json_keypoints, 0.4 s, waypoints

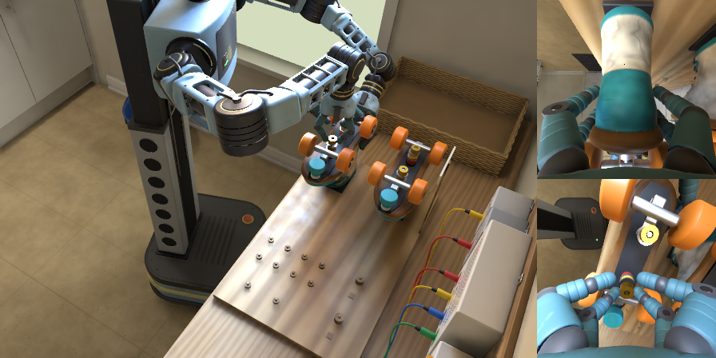R 423 -155 265, 0 8 -100, 100 0 0, 22, tips 19 -19 109, 19 19 109, -19 17 134, -19 -16 133. L 466 -51 155, -28 -77 -57, 94 -34 0, 66, tips 19 41 131, 19 -41 131, -19 -42 131, -19 42 131. Base. Camera 418 -1084 1118, -11 65 -75, 98 19 2
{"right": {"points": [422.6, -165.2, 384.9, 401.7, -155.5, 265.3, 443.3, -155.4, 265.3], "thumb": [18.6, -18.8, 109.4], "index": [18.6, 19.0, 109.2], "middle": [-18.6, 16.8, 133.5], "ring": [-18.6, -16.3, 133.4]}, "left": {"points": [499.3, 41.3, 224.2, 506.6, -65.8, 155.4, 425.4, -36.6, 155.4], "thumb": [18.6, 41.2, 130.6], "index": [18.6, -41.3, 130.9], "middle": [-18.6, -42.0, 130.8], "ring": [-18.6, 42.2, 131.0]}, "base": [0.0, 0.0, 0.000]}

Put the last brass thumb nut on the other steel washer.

{"right": {"points": [428.7, -168.2, 384.0, 428.0, -145.2, 264.4, 447.9, -182.0, 264.5], "thumb": [18.6, -18.9, 109.5], "index": [18.6, 19.2, 109.4], "middle": [-18.6, 11.7, 132.2], "ring": [-18.6, -10.7, 131.6]}, "left": {"points": [499.3, 41.5, 224.2, 499.8, -63.2, 155.4, 432.3, -38.9, 155.3], "thumb": [18.6, 12.5, 124.7], "index": [19.6, 1.7, 117.9], "middle": [-17.6, 1.0, 117.8], "ring": [-16.6, 0.2, 119.0]}, "base": [0.0, -0.1, 0.000]}
